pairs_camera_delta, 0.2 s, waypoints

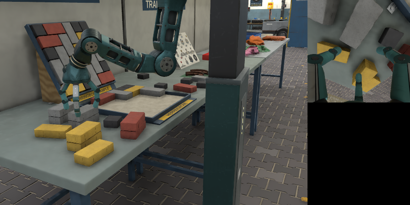R -260 18 1058, 2 96 29, 92 9 -38, 99, tips 0 -58 152, 50 29 152, -50 29 152. Base. Camera 414, -2 -96 -29

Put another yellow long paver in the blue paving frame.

position x=+1 y=+0 z=+0 rotation rx=+0.0 ry=+0.0 rz=+0.1 grip=-1 thumb thumb_x=+0 thumb_y=-1 thumb_z=+0 index index_x=+0 index_y=+0 index_z=+0 middle middle_x=+0 middle_y=+0 middle_z=+0 | base forward=+4 left=+0 turn_left=+1.5
